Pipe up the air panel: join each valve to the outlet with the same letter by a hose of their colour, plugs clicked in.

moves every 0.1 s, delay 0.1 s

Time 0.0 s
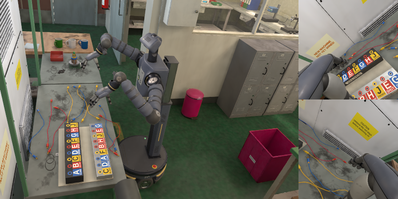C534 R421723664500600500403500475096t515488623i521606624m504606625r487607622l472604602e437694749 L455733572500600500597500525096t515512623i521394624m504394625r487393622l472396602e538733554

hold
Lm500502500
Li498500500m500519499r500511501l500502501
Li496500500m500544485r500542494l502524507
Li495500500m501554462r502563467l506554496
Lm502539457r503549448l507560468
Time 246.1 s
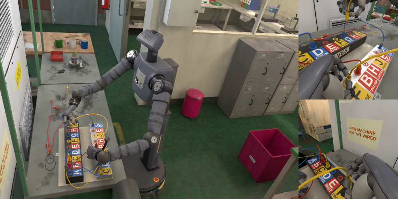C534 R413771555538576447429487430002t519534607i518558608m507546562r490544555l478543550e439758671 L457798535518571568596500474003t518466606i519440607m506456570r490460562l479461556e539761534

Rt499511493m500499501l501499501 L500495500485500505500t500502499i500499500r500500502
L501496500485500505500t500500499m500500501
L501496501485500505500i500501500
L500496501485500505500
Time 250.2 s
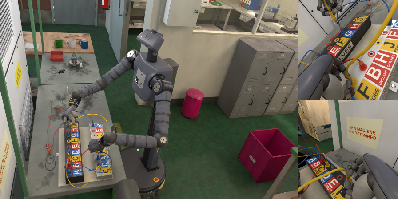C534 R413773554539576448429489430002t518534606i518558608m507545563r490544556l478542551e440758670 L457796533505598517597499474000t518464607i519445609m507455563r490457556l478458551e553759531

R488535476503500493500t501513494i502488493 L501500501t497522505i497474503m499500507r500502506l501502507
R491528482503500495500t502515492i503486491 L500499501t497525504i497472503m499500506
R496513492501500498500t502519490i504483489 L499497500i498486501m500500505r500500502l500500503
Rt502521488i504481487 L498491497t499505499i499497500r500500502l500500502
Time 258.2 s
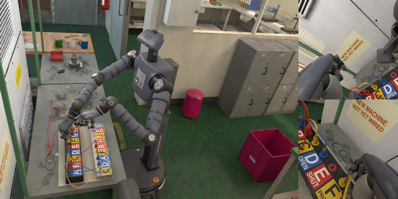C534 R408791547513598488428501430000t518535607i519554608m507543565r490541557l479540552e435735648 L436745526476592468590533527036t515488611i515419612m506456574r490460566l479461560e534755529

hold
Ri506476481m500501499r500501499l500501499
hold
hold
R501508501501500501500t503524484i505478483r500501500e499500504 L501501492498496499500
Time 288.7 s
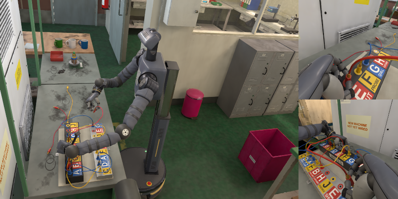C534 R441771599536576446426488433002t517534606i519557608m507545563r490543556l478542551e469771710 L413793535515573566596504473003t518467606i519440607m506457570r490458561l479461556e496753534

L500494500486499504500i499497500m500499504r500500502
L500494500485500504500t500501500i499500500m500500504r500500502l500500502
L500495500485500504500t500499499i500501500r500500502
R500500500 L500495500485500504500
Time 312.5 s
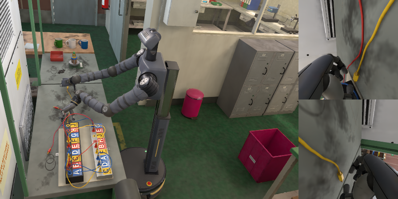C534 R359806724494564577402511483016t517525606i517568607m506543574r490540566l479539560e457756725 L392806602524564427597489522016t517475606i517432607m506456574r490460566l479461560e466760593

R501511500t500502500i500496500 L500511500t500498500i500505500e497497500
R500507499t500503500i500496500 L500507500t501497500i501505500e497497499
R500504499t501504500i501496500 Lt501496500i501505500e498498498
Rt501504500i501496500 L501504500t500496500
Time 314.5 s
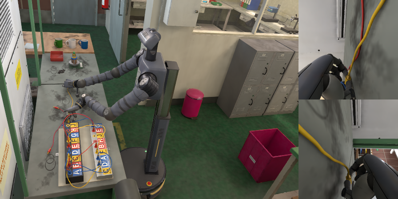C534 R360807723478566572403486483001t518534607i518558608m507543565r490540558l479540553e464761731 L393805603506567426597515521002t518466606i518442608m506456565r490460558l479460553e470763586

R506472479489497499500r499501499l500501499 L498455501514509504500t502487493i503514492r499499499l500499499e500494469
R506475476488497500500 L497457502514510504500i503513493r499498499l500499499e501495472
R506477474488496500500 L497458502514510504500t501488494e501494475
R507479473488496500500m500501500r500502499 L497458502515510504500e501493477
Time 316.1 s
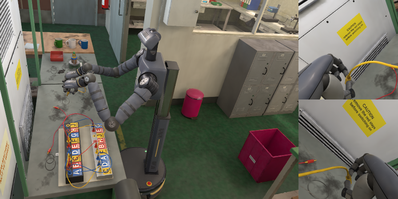C534 R375770672473596503407475472002t518534607i518558608m507545563r490543556l478541551e463761729 L400736596474595515595528490003t518466607i518443609m506455563r490457556l478458551e481752544

R509491468488495497500 L537495467511503497500t502482490i504517489
R508494469488495496500 L539500468511505498500t502480488i504519487
R508496469489495496500 L538505471512508499500t503478486i505521485
R508498469489495495500 L536510475513511499500t503476484i505523483e552517490
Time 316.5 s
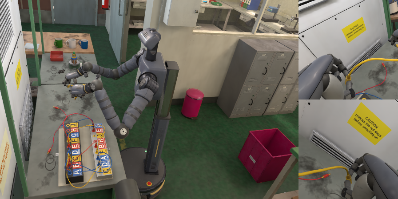C534 R379767657479597485408475470002t518534607i518558608m507545563r490543556l478541551e462763723 L417734583477592532595528488002t518466607i518443609m506455563r490457556l478458551e501756534

R508500469489495495500 L534517479513513497500t503475483i505523482e548520500
R507501470489495495500 L530526483513514495500
R507502470489495494500 L525536487511513493500i505523481
R507503470489495494500e498502488 L519544491508510492500
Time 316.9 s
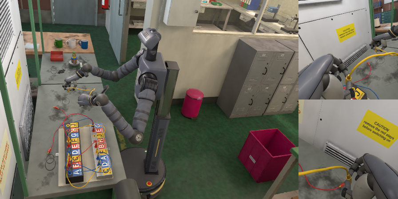C534 R383766645488595470408477467002t518534607i518558608m507545563r490543556l478541551e462764718 L431741577486585551593529477002t518466607i519443609m506455563r490457556l478458551e516762535

R508504469489495494500e496497496 L515548494505508491500
R507505469490496494500e495496497 L512549496503507490500t503476484i505522483
R507504470490496494500t501512493i503488493e494495497 L510549497501506490500
R508505470489496493500e494496496 L510549497501506490500t503475482i505523481
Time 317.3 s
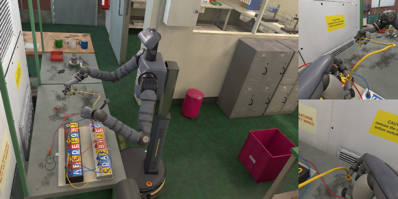C534 R388768631500589455409481463002t518534607i518558608m507545563r490543556l478541551e461763714 L439761574504580560592520468002t518466607i519443609m506455563r490457556l478458551e527767540

R507506470489496493500e494495497 L510549496501505491500
R507505469490496493500e492492497 L510548496501505491500t504475482
R507504474491497494500t504511495e493493496 L509543497501504492500
R505504480493498496500t505510495i494490493e497499494 L507533498500503493500t503474482i505524481
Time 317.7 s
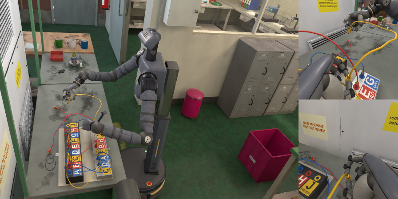C534 R393770615514580441409486460000t515536605i527555608m507545563r490543556l478541551e457760712 L444784573522576562591507460002t518466607i519443609m506455563r490457556l478458551e531769543

R504503488495498497500 L505520499500502496500
R502501495t505509495 L502508499t503475483i505523482
Lt502479487i504520486m500499499r500499499
L500499500499500500500t502484491i503516490m500499498r500499498l500499499
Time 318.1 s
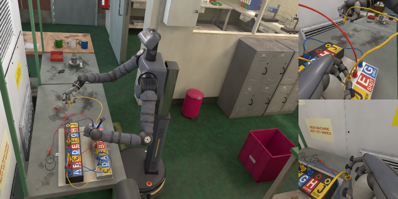C534 R394771610518576437410488459001t517535606i524556608m507545563r490543556l478541551e457760710 L446792572527574562590503457002t517466607i519443609m506455563r490457556l478458551e531770544

Lt502486493i503514492m500500499
Lr499500500
Lm500500501r500500501l500500501
Rt505511494
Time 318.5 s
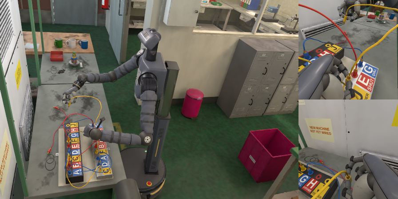C534 R394771610518576437410488459001t518535606i524556608m507545563r490543556l478541551e457760710 L446792572527575561590502457003t517466607i518443609m506455561r490457555l478457550e531770544

L500503500502500499500
L500507500504500497500
L500509500504500497500
L500509500
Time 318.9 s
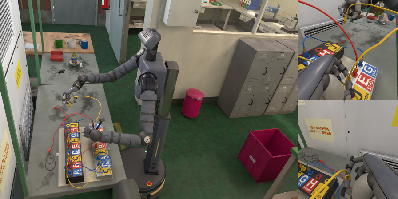C534 R394771611518576437410488459001t520534606i524556608m507545563r490543556l478541551e457760710 L446794572529571564590502457003t517466607i518443609m506454562r490457556l478457550e530771544

L501508500
L501507500
L500506500
L500507500t502484491i504515490l501501500
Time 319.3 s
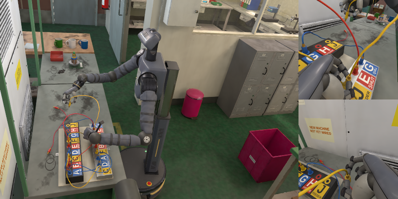C534 R394771611518576437410488459001t520534606i524556608m507545563r490543556l478541551e457760710 L446797572529571565591502458003t517466607i518443609m506454562r490457556l478457550e530771545

L501507500t502482489i504518488
Lt502479487i505520486
Lt502477485i505522484
Lt503475483i506523482
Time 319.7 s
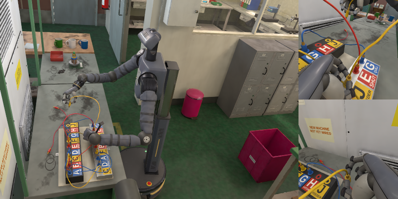C534 R394771611518576437410488459001t520534606i524556608m507545563r490543556l478541551e457760710 L446798572529571565590502457003t518466607i518443609m506454562r490457556l478458550e530771545

Lt503474482i506525480
hold
hold
L501500501
Lt502477485i505521484m500501502r500501501l500500501
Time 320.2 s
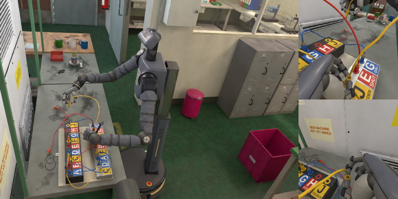C534 R394771611518576437410488459001t520534606i524556608m507545563r490543556l478541551e457760710 L446798572529571565590502457002t518466607i518443609m506454562r490457556l478458550e530771545

L501499501t501489493i502510492m500501506r500501502l501503503
L501499501499500501500t500500498i500497497m500502508r500503506l501502505
L501498500494500503500t499503500i499494499m500501506r500502506l501502507
L500495500488500506500t499504500i499494499
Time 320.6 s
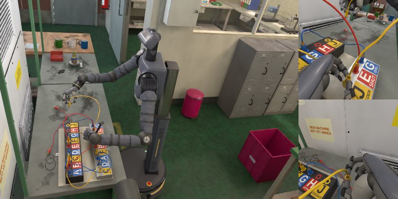C534 R394771610518576437410488459001t520534606i524556608m507545563r490543556l478541551e457760710 L446798572529571564590502457002t518466606i518442608m506456568r490459559l479461553e530771545

L500494500486500507500m500500502r500500502
L500496500486500507500t500501500i500499500m500500502r500500502l500500502
L500496500486500507500m500500502r500500502
L500496501486500507500m500500502r500500502
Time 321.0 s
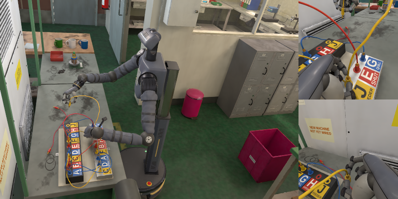C534 R394771610518576437410488459001t520534606i524556608m507545563r490543556l478541551e457760710 L446797571521586546590501457008t517469606i518436607m506457572r490460564l479461559e535769543

L500496501485500507500i500501500m500500502
L500496500485500507500r500500501
L500496500486500507500
L500497501487500507500
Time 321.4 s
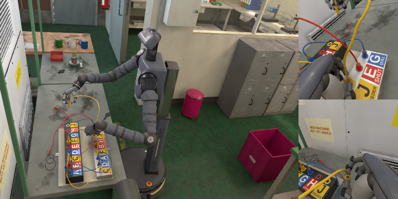C534 R394771610518576437410488459001t520534606i524556608m507545563r490543556l478541551e457760710 L446796571513595528590500457008t517469606i518437608m506457574r490460566l479461560e537768541

L501498501492500504500
hold
hold
Lr499500501
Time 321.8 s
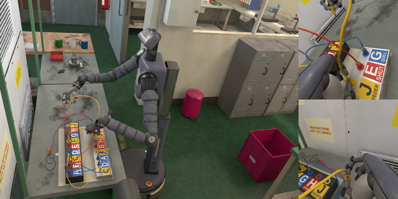C534 R394771611518576437410488459001t520534606i524556608m507545563r490543556l478541551e457760710 L446795571508599515590499457008t517469606i518437608m506457574r490460566l479461560e539767541

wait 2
Lm499500501
Lt500495500i500505500m500500501
hold
Li500505500
Li500505500
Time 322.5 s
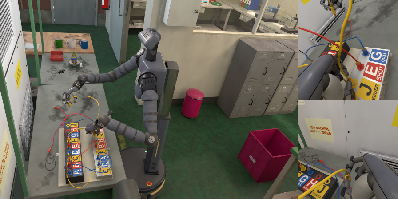C534 R394771610518576437410488459001t520534606i524556608m507545563r490543556l478541551e457760710 L446795571508598515590499457002t517466607i518440608m506457575r490460567l479461560e539767541

L500500500t500499500i500505500
Lt500499500i501505500
Lt500502499i500501499
Lt501491495i502510494m500500498r500500498l500499499
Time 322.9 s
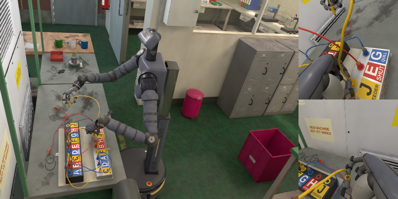C534 R394771611518576437410488459001t520534606i524556608m507545563r490543556l478541551e457760710 L446795571508598516590500457000t517464607i519445609m506457575r490460567l479461560e538767541

Lt503482489i504517488m500500497r501500497l501500497
L500500500t504476484i506522483m500500497l501500497
Lm500500497r500500497l501500497
Lt504475483i506523482m500500497r500500497l501500497
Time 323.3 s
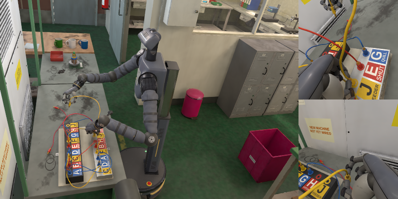C534 R394771611518576437410488459001t520534606i524556608m507545563r490543556l478541551e457760710 L446795571508598516590500457000t517464606i519445608m507457572r490460564l479461557e538767541

L500501500m500500497r500500497
L500502500t504475482m500500497r500500497l500500498
L500506499i506524481m500500497r500500497l500500498e502503505
L501512498500500499500
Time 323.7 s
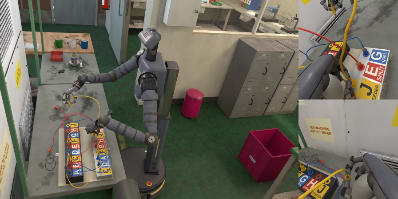C534 R394771611518576437410488459001t520534606i524556608m507545563r490543556l478541551e457760710 L445795571508598516590500457000t517464607i519446609m507457568r491460560l479461554e538767541

L502514498500500498500m500500497r499499498l500499498
L502513499
hold
Lm500499498r500499499l500499499
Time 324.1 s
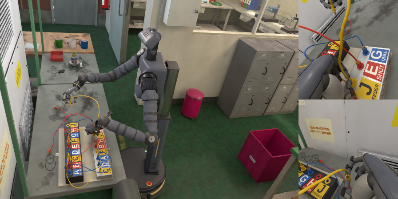C534 R395771611518576437410488459001t520534606i524556608m507545563r490543556l478541551e457760710 L445796570508598516590499457000t518464607i519446609m507457565r490459558l479460552e538768542

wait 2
Lr500498499l500499500
hold
R500498490 L501506499t502478486i505520485m500500501r500499500
R501493475499500501500 L501502500499500500500t500493498i501504497m500501505r500502503l501502502
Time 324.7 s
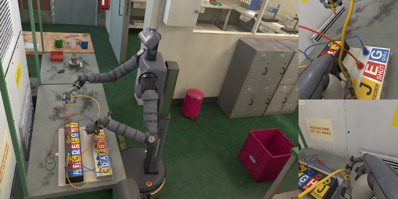C534 R395771610518576437410488459001t520534606i524556608m507545563r490543556l478541551e457760709 L445796570508598516590499457000t518464607i519446609m507455563r490457556l478458551e538768542

R502493461 L501500501500500501500t497514504i497482503m500499507r500501505l501502506
R503498452499500500500 L501499500t496523505i496473503m500500506r500501506l501502507
R503512454500500497500t503513493i497487491 L500498500t497523504i497474503r500501504
R503531464501500494500e494491474 L499497500t499513500i499488500m500501505r500500502l500500503
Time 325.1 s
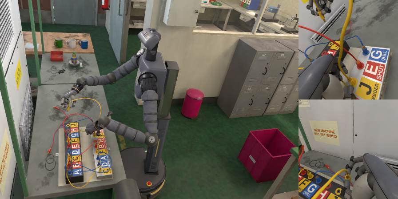C534 R397771590520575437410488458002t520534606i523557608m507545563r490543556l478541551e456758694 L446796570508598516590500457030t515484612i515421612m507456570r490459563l479461558e539768542

R502539476502500493500t503515492i499485490e490487487 L497491497t500504499i500497500r500500502
R500535486502501494500t503518489e490486493 L495479492l500500501
R500524493501501496500t503521487i503483488e493490496 L494468489500500501500i500501500r500500502
R500510498t502523485i505482487 L494459488501500502500
